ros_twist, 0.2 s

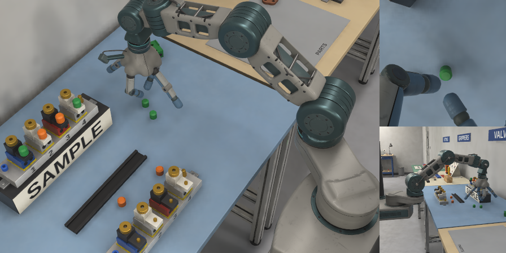R 683 -26 72, -1 1 -100, 0 -100 -1, 12, tips 0 -17 154, 122 0 140, 0 14 152, -121 0 141. Base. Camera -20 742 1149, 37 -52 -77, -82 -57 0

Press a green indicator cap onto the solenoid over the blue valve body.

twist: {linear: {x: 0.008, y: -0.015, z: -0.054}, angular: {x: 0.00, y: 0.00, z: 0.00}}
gripper: {position: 0.030}
thumb: {thumb_x: 0.000, thumb_y: 0.000, thumb_z: 0.000}
index: {index_x: 0.000, index_y: 0.000, index_z: 0.000}
middle: {middle_x: 0.000, middle_y: 0.000, middle_z: 0.000}
ring: {ring_x: 0.000, ring_y: 0.000, ring_z: 0.000}
cmd_vel: {linear: {x: 0.000, y: 0.000}, angular: {z: 0.00}}
